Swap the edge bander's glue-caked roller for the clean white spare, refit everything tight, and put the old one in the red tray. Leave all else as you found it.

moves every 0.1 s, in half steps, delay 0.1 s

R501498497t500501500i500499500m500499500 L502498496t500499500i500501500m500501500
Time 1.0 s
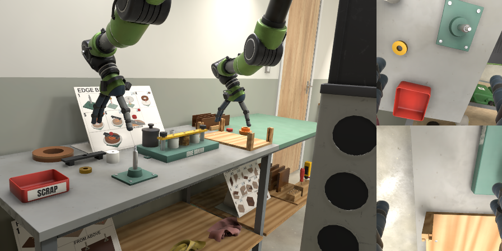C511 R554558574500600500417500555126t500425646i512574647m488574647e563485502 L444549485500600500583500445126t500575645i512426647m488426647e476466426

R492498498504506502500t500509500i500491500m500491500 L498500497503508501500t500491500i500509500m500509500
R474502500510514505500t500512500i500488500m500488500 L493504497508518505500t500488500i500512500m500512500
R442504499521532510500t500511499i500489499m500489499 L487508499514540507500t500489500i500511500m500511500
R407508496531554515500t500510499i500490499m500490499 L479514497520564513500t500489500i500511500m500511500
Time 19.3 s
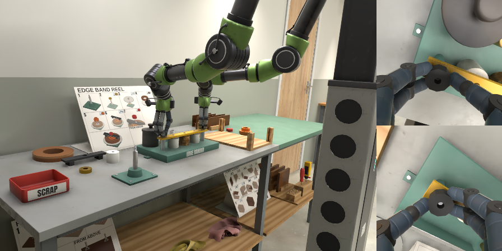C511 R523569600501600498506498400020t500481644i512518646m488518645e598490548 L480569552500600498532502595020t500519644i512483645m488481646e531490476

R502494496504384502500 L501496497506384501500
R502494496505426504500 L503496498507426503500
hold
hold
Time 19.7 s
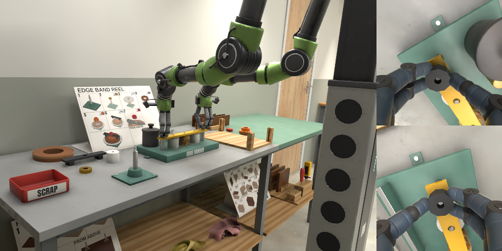C511 R523569600501600500561499421020t500481644i512518646m488518645e607493546 L480569551500600500473501596020t500519644i512483645m488481646e539493470

hold
hold
L503496498500500500500
Ri500474488
hold
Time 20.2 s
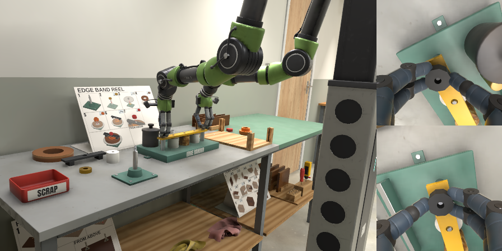C511 R523569600500600500564500423020t500481644i512518646m488518645e608493545 L480569551500600500470500595020t500519644i512483645m488481646e539493469

hold
R503496498500504500500t500516494i500486495m500489496 L502496496501504502500t500484494i500512496m500514495
R504496495500512500500t500501500i500499500m500499500 L504496495501512502500t500501500i500501500m500501500
R504494495500540500500t500499500i500501500m500501500 L504494495500540500500t500501500i500499500m500499500
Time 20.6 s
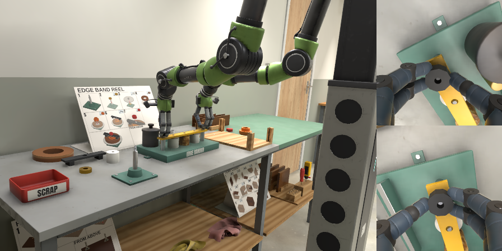C511 R523569600500600500563500422021t500480644i512518646m488518645e608493545 L480569551500600500471500596021t500520644i512483646m488481646e539493469

R505492497500572500500t500498500i500503500m500503500 L502492496500572500500t500501500i500497500m500497500
R503492498500610500500t500498499i500504500m500504500 L503492498500610500500t500501499i500496500m500496500
R502494499502638499500t500497499i500507500m500506500 L502494499502636499500t500503499i500493500m500494500
R500496500503654501500t500496500m500506501 L503494501502654499500t500504500i500493500
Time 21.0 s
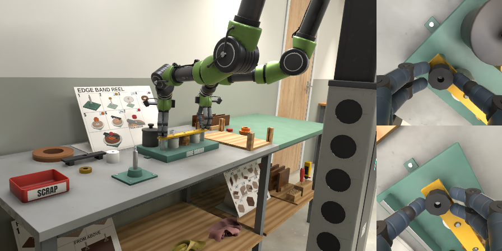C511 R524568599500600498528498404030t500475645i512522646m488521646e606493546 L481568551499600499511502599030t500525645i512479646m488477646e537492471

R501496502504660500500t500496500 L501496502503660498500t500504501i500495501m500496501
R499496503504662500500t500497501m500503501 L501496502503662498500t500502501
R501496502503662498500t500499500i500501500 L501496502501664497500
R501496502501664497500t500501500 L501494502499664498500i500499500
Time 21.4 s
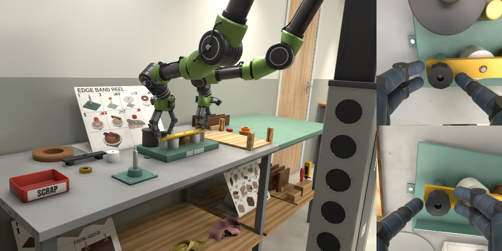C511 R524569599499600500445499416039t500470645i512527646m488526647e592488551 L481569551498600500582501557039t500529645i512473647m488473647e526488480

R503494501499664498500t500501500 L503494501498664497500
R504494500499664498500 L504494500498662497500
R506494498498662497500 L505494497496662498500
R506494498496662498500 L505494497497664499500
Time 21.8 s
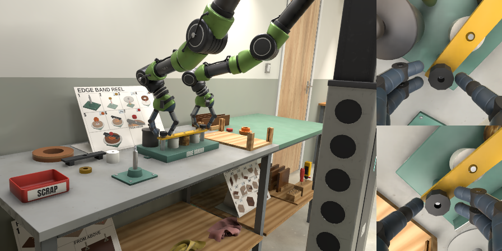C511 R523569600499600501401499490038t500471645i512527646m488527647e579479559 L480569551499600501596501472039t500529645i512473647m488473647e517478494

R503494498497664499500 L505494497496664500500
R503494498497664499500 L504494495497664502500
R503496498498664501500 L504494495497664502500
R502496496497664502500 L502496496497664502500
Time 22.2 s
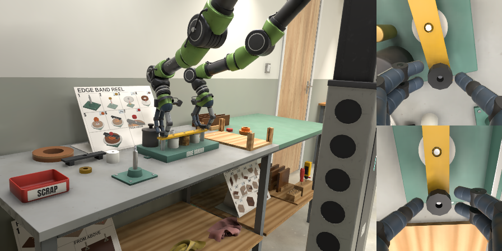C511 R523568600500600502429499570038t500471645i512527646m488527647e576474568 L481568551500600502539501408039t500529645i512473647m488473647e517473503

R502496496498664504500 L501496497498664504500
R501496494498664504500 L500496496498664504500
R500496496498666504500 L500498496499664506500
R500496496498666504500 L500496496499664506500
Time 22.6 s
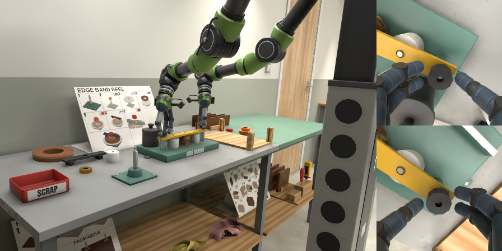C511 R524568600502600502509498600038t500471645i512527646m488527647e587481566 L481568551502600501454502411039t500529645i512473647m488473647e527481497

R498496497499666506500 L498498497500666504500
R498498497499664506500 L498498497500666504500
R498500497502662506500 L496500498503664505500
R498502497502654506500 L496500498503654505500
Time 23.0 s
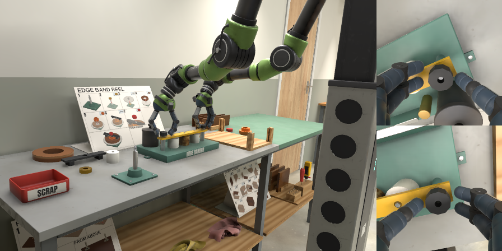C511 R524569600503600500583498556038t500471645i512527646m488527647e600489557 L481569551503600499402503480039t500529645i512473647m488473647e536489483

R497502499503646505500 L497500499505644504500
R496500500504616507500 L496500500506616506500
R494498502504574507500 L495498503506574506500
hold
